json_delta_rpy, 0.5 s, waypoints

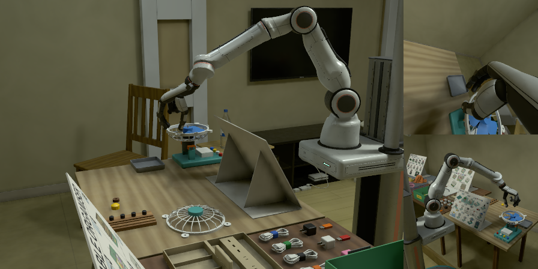R 678 -295 208, -3 -11 -99, 76 -65 5, 44, tips 21 34 176, 34 100 178, 9 99 178, -14 57 89, -31 56 80. Base. Camera 1097 1403 631, -29 -92 -26, -95 31 -1

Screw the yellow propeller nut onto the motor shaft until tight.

{"arm": {"position": {"x": 137.8, "y": 136.0, "z": -57.6}, "rotation": {"roll": 1.8, "pitch": -2.2, "yaw": 15.1}, "grip": 0.34, "thumb": {"thumb_x": 0.0, "thumb_y": -1.4, "thumb_z": 0.1}, "index": {"index_x": 0.1, "index_y": 0.6, "index_z": 0.1}, "middle": {"middle_x": 0.0, "middle_y": 0.6, "middle_z": 0.1}, "ring": {"ring_x": 0.0, "ring_y": 0.0, "ring_z": 4.9}, "little": {"little_x": 0.2, "little_y": -1.1, "little_z": 4.4}}, "base": {"forward": 0.0, "left": 0.2, "turn_left": 0.0}}
